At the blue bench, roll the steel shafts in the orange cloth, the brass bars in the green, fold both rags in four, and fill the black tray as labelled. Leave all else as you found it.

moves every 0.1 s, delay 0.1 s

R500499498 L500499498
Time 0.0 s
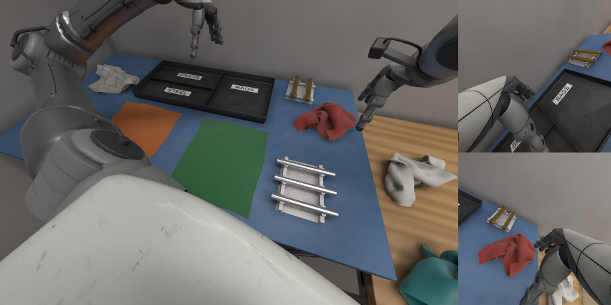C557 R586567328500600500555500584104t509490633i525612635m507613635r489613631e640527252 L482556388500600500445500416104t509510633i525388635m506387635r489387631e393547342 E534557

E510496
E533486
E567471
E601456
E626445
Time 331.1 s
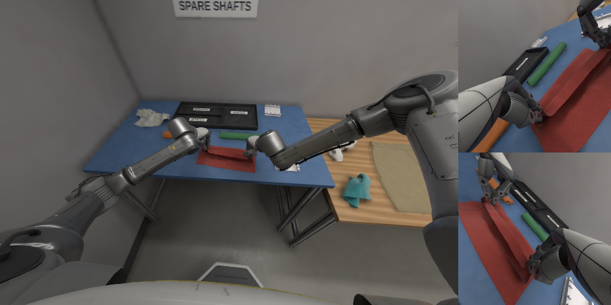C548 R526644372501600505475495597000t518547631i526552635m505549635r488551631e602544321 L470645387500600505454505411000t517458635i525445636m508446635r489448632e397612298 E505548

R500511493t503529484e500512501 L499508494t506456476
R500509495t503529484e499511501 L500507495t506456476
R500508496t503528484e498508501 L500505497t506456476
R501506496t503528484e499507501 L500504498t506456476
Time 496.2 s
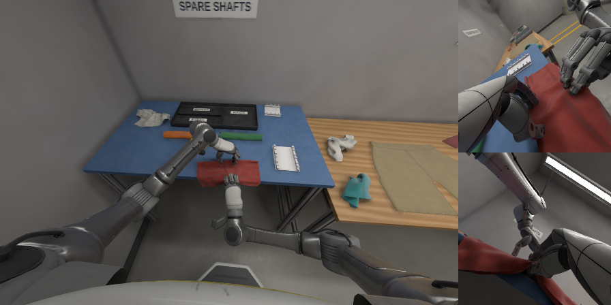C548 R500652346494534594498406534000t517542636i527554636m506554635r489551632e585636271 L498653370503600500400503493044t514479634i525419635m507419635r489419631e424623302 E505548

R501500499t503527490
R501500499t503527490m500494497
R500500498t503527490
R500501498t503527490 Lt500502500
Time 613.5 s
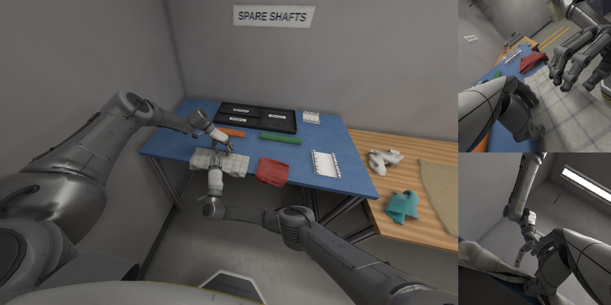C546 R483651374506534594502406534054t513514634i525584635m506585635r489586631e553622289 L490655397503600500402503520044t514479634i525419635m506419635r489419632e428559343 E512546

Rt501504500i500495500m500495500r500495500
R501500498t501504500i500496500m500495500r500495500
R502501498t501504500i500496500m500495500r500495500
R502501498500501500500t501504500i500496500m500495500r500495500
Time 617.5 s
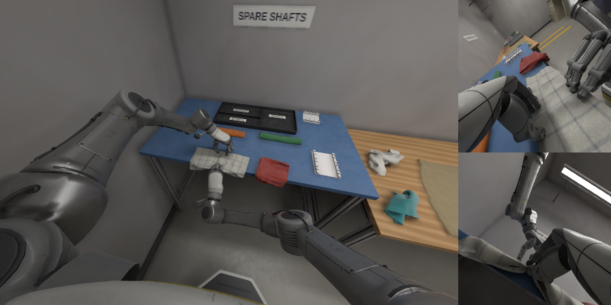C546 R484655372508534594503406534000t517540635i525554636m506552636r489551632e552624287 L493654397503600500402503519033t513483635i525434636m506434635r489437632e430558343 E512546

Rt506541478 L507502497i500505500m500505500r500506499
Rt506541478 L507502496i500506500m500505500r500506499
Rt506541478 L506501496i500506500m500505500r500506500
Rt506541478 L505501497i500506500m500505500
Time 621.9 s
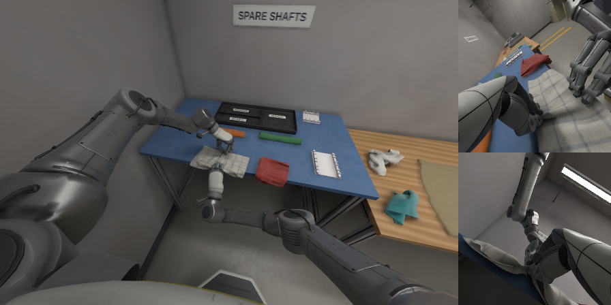C546 R485652372508535593503406535000t517540635i525554636m506552636r489551632e555624287 L495652396504600499402504520000t516464633i524451634m506451634r489449631e430556343 E512546

R505485498t506541478 L502487499t504463482
R505484498t506541478 L502486499t504463482
R507483497t506541478 L503485498t504463482
R509481497t506541478e513493508 L504484498t504463482
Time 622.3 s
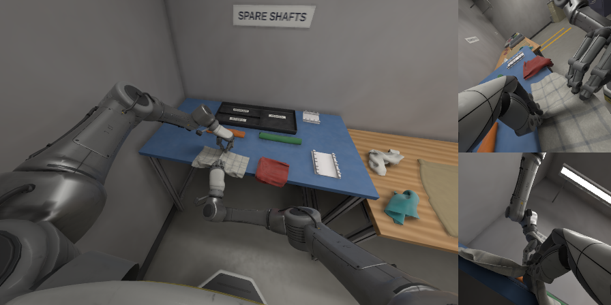C546 R487646371508535593503406535000t517540635i525554636m506552636r489551632e560622289 L496647396504600499402504520000t516464633i524451634m506451634r489449631e429552343 E512546

R509480497t506541478e514493508 L505482498t504463482
R509480497t506541478e514494507 L506481497t504463482
R510480497t506541478e514494506 L507482497t504463482
R510479497t506541478 L507481497t504463482
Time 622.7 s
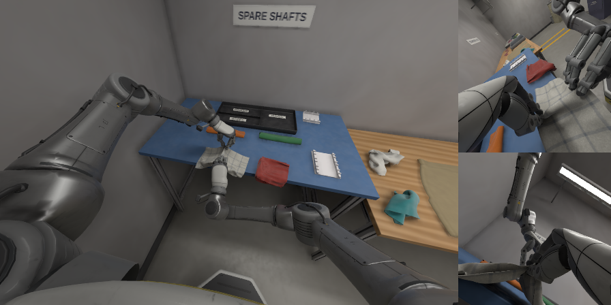C546 R490639370508535593503406535000t517540635i525554636m506552636r489551632e565620292 L497641396503600499402504520000t516464633i524451634m506451634r489449631e429548343 E512546

R511480496t506541478 L508481497t504463482
R512480496t506541478 L510481496t504463482e508489501
R515481496t506541478 L512482496t504463482e511488501
R516481496t506541478 L515482496t504463482e511491501
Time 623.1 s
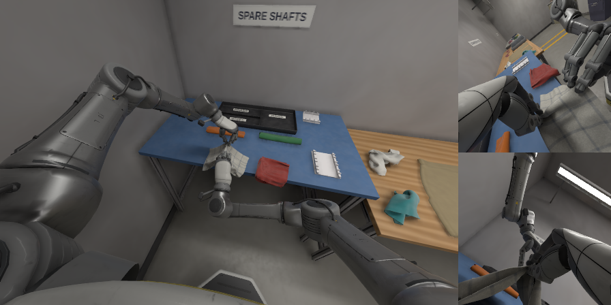C546 R495630369508535593503406535000t517540635i525554636m506552636r489551632e574617294 L501633395503600499402504520000t516464633i524451634m506451634r489449631e431540343 E512546

R516481495t506541478 L516482495t504463482e510490500
R516481495t506541478 L516482495t504463482e510491500
R516482495t506541478 L515482495t504463482
R517482495t506541478 L516481495t504463482
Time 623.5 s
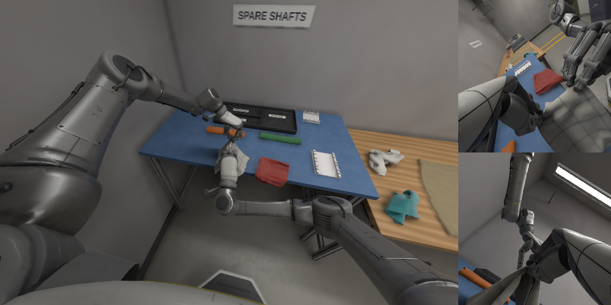C546 R500624368508535593503406535000t517540635i525554636m506552636r489551632e579615294 L506627394503600499402503520000t516464633i524451634m506451634r489449631e433536343 E512546

R517482495t506541478 L516483494t504463482
R518482495t506541478 L517483495t504463482
R519484495t506541478e519491501 L518484495t504463482
R519484495t506541478e519490501 L519484494t504463482
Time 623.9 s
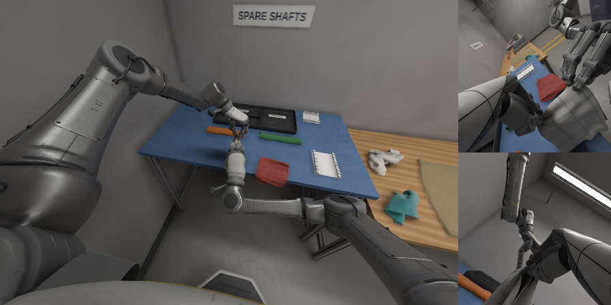C546 R508616367508535593503406535000t517540635i525554636m506552636r489551632e589612294 L514619393503600499402503520000t516463633i524451634m506451634r489449631e437531343 E512546

R519484494t506541478e519491500 L519484494t504463482
R519485494t506541478e519492498 L519485494t504463482
R518487495t506541478 L517486494t504463482
R515488496t506541478 L515488495t504463482
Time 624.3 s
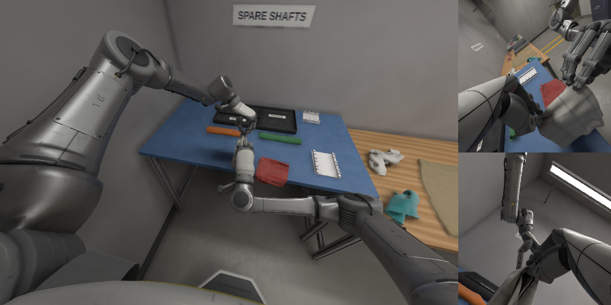C546 R515610365508535593503406534000t517540635i525554636m506552636r489551632e597608294 L521613391503600499402503520000t516463633i524451634m506451634r489449631e441527343 E512546

R511491496t506541478 L511491496t504463482
R507494497t506541478 L507493497t504463482
Rt506541478 Lt504463482
Rt506541478 Lt504463482
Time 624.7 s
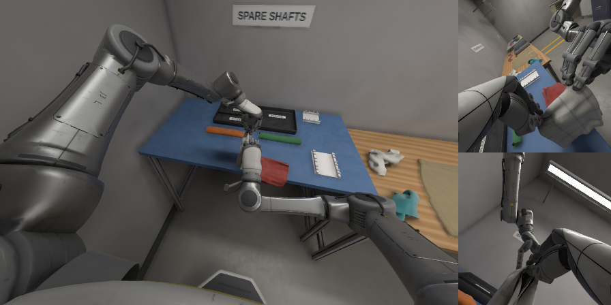C546 R519607364508535593503406534000t517540635i525554636m506552636r489551632e600607293 L525610390503600499402503520000t516463633i524451634m506451634r489449631e443526343 E512546

R500499499t506541478 Lt504463482
Rt506541478 L500499499t504463482
Rt506541478 Lt504463482
Rt506541478 Lt504463482
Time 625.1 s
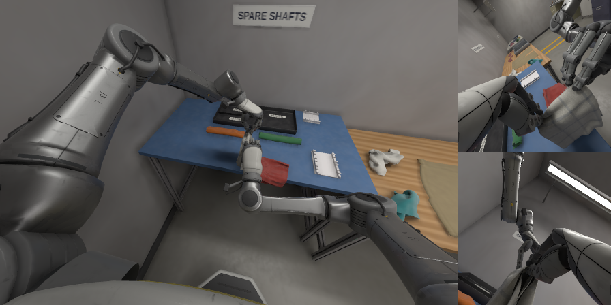C546 R520607364508534593503406534000t517540635i525554636m506552636r489551632e600607293 L526610390503600499402504520000t516463633i524451634m506451634r489449631e444526343 E512546

Rt506541478 L500499498t504463482
Rt506541478 Lt504463482
Rt506541478 Lt504463482
Rt506541478 Lt504463482
Rt506541478 Lt504463482
Rt506541478 Lt504463482
Rt506541478 Lt504463482
Rt506541478 Lt504463482
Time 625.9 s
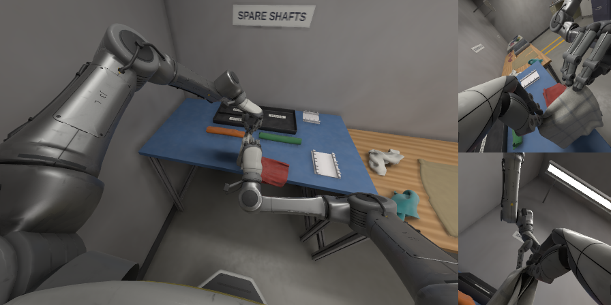C546 R520607364508534594503406534000t517540635i525554636m506552636r489551632e600607293 L526610390503600499402504520000t516463633i524451634m506451634r489449631e444526343 E512546

Rt506541478 Lt504463482
Rt506541478 Lt504463482
Rt506541478 Lt504463482
Rt506541478 Lt504463482
Rt506541478 Lt504463482
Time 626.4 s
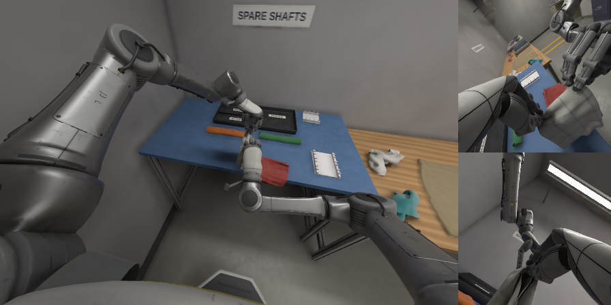C546 R520607364508534594503406534000t517541635i525554636m506553636r489551632e600607293 L526610390503600499402504520000t516463633i524451634m506451634r489449631e444526343 E512546

Rt506541478 Lt504463482
Rt506541478 Lt504463482
Rt506541478 Lt504463482
Rt506541478 Lt504463482
Rt506541478 Lt504463482
Rt506541478 Lt504463482
Rt506541478 Lt504463482
Rt506541478 Lt504463482
Rt506541478 Lt504463482
Rt506541478 Lt504463482
Rt506541478 Lt504463482
Rt506541478 Lt504463482
Rt506541478 Lt504463482
Rt506541478 Lt504463482
Rt506541478 Lt504463482
Rt506541478 Lt504463482
Rt506541478 Lt504463482
Rt506541478 Lt504463482
Rt506541478 Lt504463482
Rt506541478 Lt504463482
Rt506541478 Lt504463482
Rt506541478 Lt504463482
Rt506541478 Lt504463482
Rt506541478 Lt504463482
Rt506541478 Lt504463482
Rt506541478 Lt504463482
Rt506541478 Lt504463482
Rt506541478 Lt504463482
Rt506541478 Lt504463482
Rt506541478 Lt504463482
Rt506541478 Lt504463482
Rt506541478 Lt504463482
Rt506541478 Lt504463482
Rt506541478 Lt504463482
Rt506541478 Lt504463482
Rt506541478 Lt504463482
Rt506541478 Lt504463482
Rt506541478 Lt504463482
Rt506541478 Lt504463482
Rt506541478 Lt504463482
Rt506541478 Lt504463482
Rt506541478 Lt504463482
Rt506541478 Lt504463482
R500500499t506541478 L500500499t504463482
R500502499t506541478 L500502499t504463482
R500505500t506541478 L500504499t504463482
R500509501t506541478 L499507500t504463482
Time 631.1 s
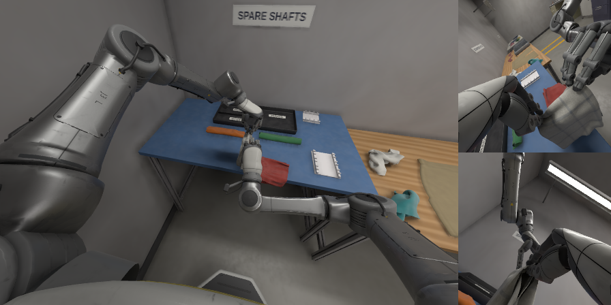C546 R520608364508534594504406534000t517541635i525554636m506553636r489551632e600608293 L526611390503600499402504520000t516463633i524450634m506451634r489449631e444527343 E512546

R499513501t506541478 L499510501t504463482
R499515502t506541478e497503500 L500513502t504463482
R498516502500500499500t506541478e496502501 L499513502t504463482
R497515502t506541478 L497513502t504463482
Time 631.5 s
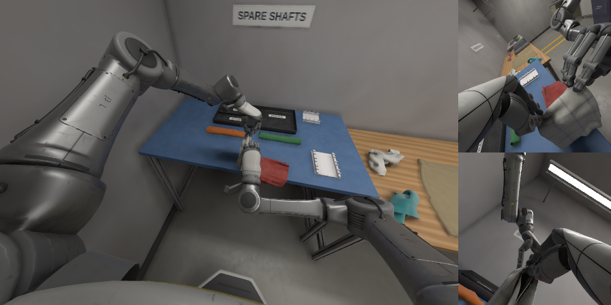C546 R519613365509534594503406534000t517541635i525554636m506553636r489551632e599609292 L525615391504600499402504520000t516463633i524450634m506451634r489449631e445531344 E512546

R495513502500499498500t506541478 L494511502500499499500t504463482
R493510502499498497500t506541478 L492509502500498498500t504463482
R490508502499498495500t506541478 L489506503500498498500t504463482
R487506503499498494500t506541478 L487505503500498498500t504463482
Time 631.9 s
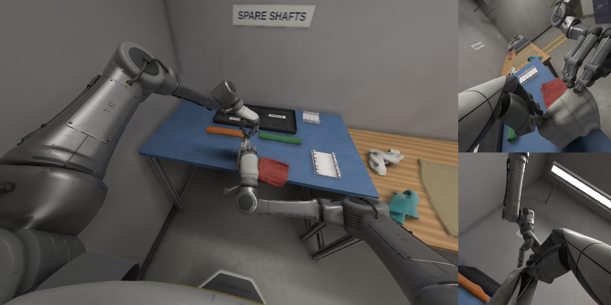C546 R517619367508534594500406535000t517541635i525554636m506553636r489551632e596610292 L523620393505600499402505518000t516463633i524450634m506451634r489449631e442534344 E512546

R485505503499497492500t506541478 L484504503500498497500t504463482
R484503504499496491500t506541478e493491510 L482504503499497496500t504463482
R482502504499495490500t506541478e494489512 L481503504499497496500t504463482
R481502504499494489500t506541478e494489512 L480503504498498496500t504463482
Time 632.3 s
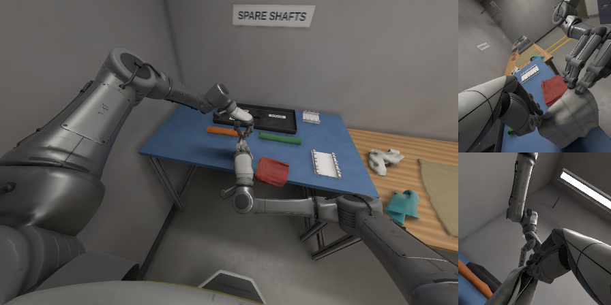C546 R511621369508534594487407535000t517541635i525554636m506553636r489551632e593608296 L517622394510600498402510514000t516463633i524450634m506451634r489449631e435538344 E512546

R481503504499493488500t506541478e494489512 L479503504498498495500t504463482
R481503504499493488500t506541478e494488511 L479503505499497495500t504463482
R481503504499494488500t506541478e493488511 L480504504499497496500t504463482
R481505503498494487500t506541478 L480505503498498496500t504463482
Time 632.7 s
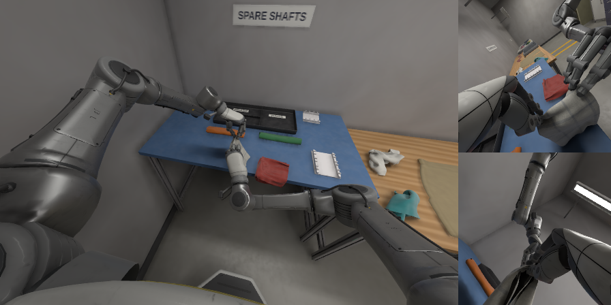C546 R503622370506534594471411534000t517541635i525554636m506552636r489551632e591605299 L509624396516599497402516511000t516463633i524450634m506451634r489449631e428540343 E512546

R482506503498494486500t506541478 L481505504498498496500t504463482
R482507503499494485500t506541478 L481507504499498496500t504463482
R483506504499495486500t506541478 L482507503499498497500t504463482
R485505503499495488500t506541478 L484506503499498497500t504463482
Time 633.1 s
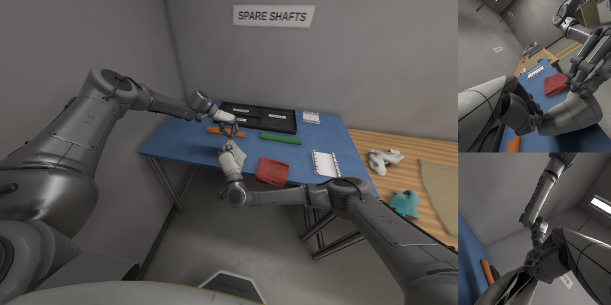C546 R495626373506534594449420532000t517541635i526554636m506552636r489551632e586600304 L500627399522597495403522508000t516463633i524450634m506451634r489449631e421546341 E512546

R488503502499496491500t506541478e493490509 L489503502t504463482
R493502501499497494500t506541478e495492507 L493502500500499498500t504464482
R497500500499498497500t506541478e497495504 L496501499500499499500t504464482
R500500498t506541478 Lt504464482
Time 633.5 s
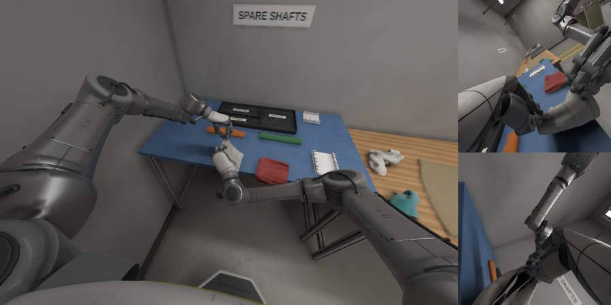C546 R490627374506534594439427530000t517541635i526554636m506552636r489551632e585597306 L496628400525597495403525506000t516463633i524450634m506451634r489449631e419548341 E512546

Rt506541478 Lt504463482
Rt506541478 Lt504463482
Rt506541478 Lt504464482
Rt506541478 Lt504464482
R500499499t506541478 Lt504464482
R499500499500500498500t506541478 L500500499t504463482
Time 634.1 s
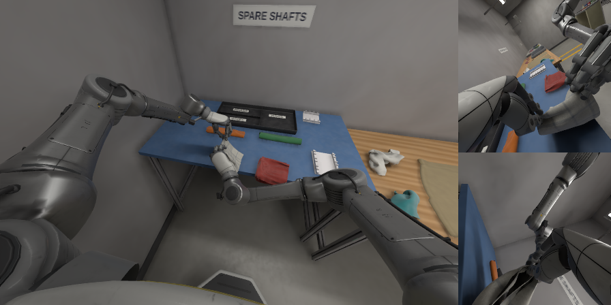C546 R490628374505535594438428530000t517541635i526554636m506552636r489551632e585597306 L496629400525597495403526505000t516463633i524450634m506451634r489449631e418549341 E512546

R498502500500499496500t506541478 L498501499t504463482
R495504500500498494500t506541478 L494504500499499499500t504464482
R491507501500497492500t506541478 L491507501t504464482
R488509502499495489500t506541478 L488510502499499498500t504464482
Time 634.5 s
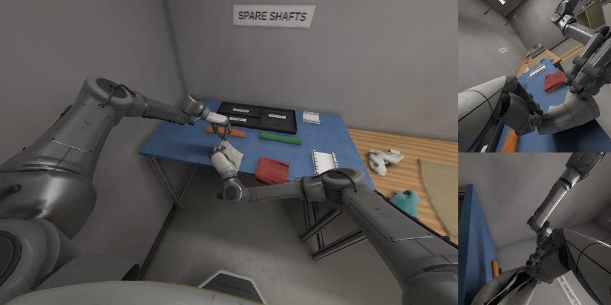C546 R488629374506534594433432529000t517541635i526554636m506552636r489551632e583596307 L494630400526596494404526504000t516463633i524450634m506451634r489449631e417551340 E512546

R486511502499495486500t506541478e489488509 L486511502499499498500t504464482
R486512502499495486500t506541478 L486512502499498498500t504464482
R486512502499495486500t506541478 L486512502500498498500t504464482
R488513502498495487500t505541478 L486512502500498498500t504464482
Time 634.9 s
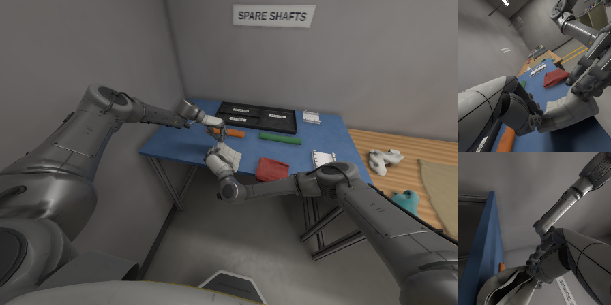C546 R482635376506534594419446524000t517541635i526554636m506552636r489551632e578593310 L488636402529595493404529502000t516463633i524450634m506451634r489449631e416556339 E512546

R488512501498495489500t505541478 L487512502t504464482
R489512502498496490500t505541478 L489512501499499499500t504464482
R489512501498496491500t505541478e486494505 L489513501499498499500t504464482
R489512501498496491500t505541478e485494505 L489513502499498498500t504464482
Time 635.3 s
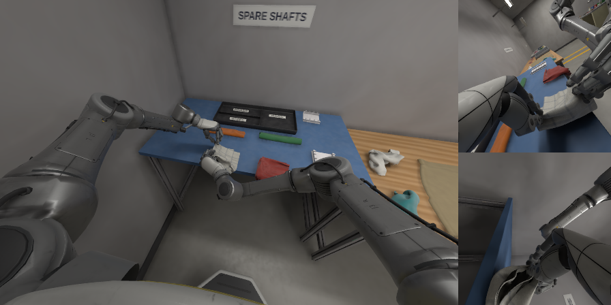C546 R478640377506534594411459520000t517541635i526554636m506552636r489551632e574591312 L484640403531595493405531500000t516463633i524450634m506451635r489449631e415561339 E512546

R489512501498497492500t505541478e485496504 L489512501t504464482
R490512501498497492500t505541478 L491511500500499499500t504464482
R492511501498497492500t505541478 L492511500t504464483
R493509501499497493500t505541478 L492510500500498499500t504464483
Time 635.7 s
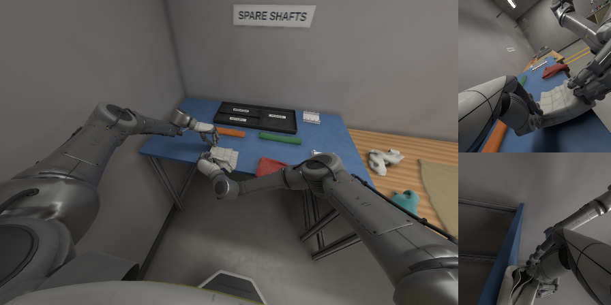C546 R473646378506536593405472516000t517541635i526554636m506552636r489551632e568589313 L479646404534594493406534498000t516463633i524450634m506451635r489449631e415568338 E512546

R493510500498497494500t505541478 L493510500t504464482
R494509500498497494500t505541478 L493509500t504464482
R494507500499498495500t505541478 L495507500499500500500t504464483
R497504500499499497500t505541478 L496505499t504464483
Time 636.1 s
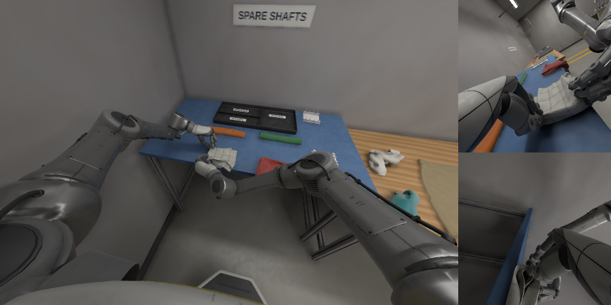C546 R470650379505537593403481513000t517541635i526554636m506552636r489551632e564589314 L475651405535594493406534496000t516463633i524450634m506451635r489449631e416572337 E512546

R498503499499499498500t505541478 L498502498500499500500t504464483
Rt505541478 Lt504464483
Rt505541478 Lt504464483
Rt505541478 L501499498t504464483
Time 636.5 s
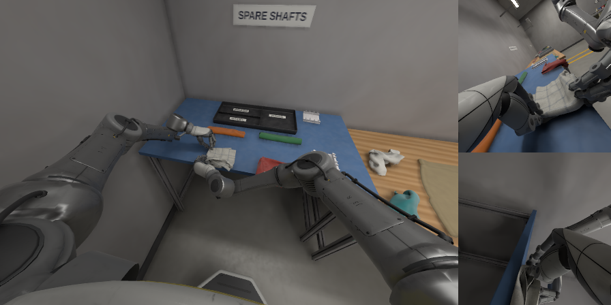C546 R469652379505538592402484512000t517541635i526554636m506552636r489551632e563589314 L474652405535593493406535496000t516463633i524450634m506450635r489449631e416573337 E512546

Rt505541478 Lt504464483
Rt505541478 Lt504464483
Rt505540479 Lt504464482
Rt504532485i495483492m500493495r500504500 Lt504464482
Rt501512495i498499498m500505498r500511501 Lt504464483
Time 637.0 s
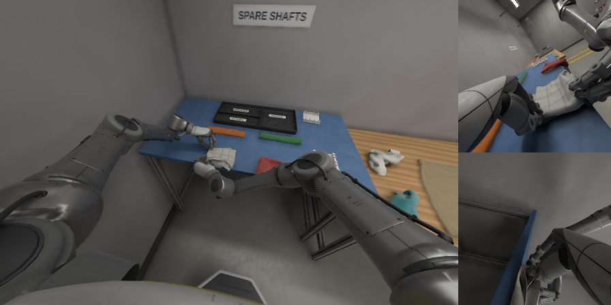C546 R469652379505538592402484512000t517541635i526554636m506552636r489551632e563589314 L475652405535593493406535496000t516463633i525450634m506450635r489449631e416573337 E512546

Rt499496499i500511500m500513500r500518502 Lt504464483
R500499499t499492500i500515501m500514500r500512500 Lt504464483
Rt498489501i499512499m500512500 Lt504464482
Rt499494501i499505499m500505500 Lt504464482
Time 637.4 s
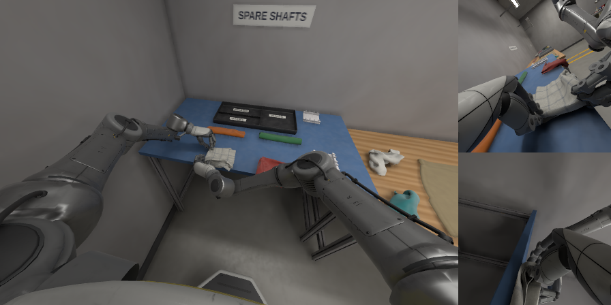C546 R468652379505538592402484512013t516537634i526567636m506566635r489567632e563589314 L475652405535593493406535496000t516463633i525450634m506450635r489449631e416573337 E512546

Ri500499499m501500500 Lt504464482
R501498498t500501500m500498500 Lt504464483
R500498498 Lt504464483
R499498498 Lt504464482
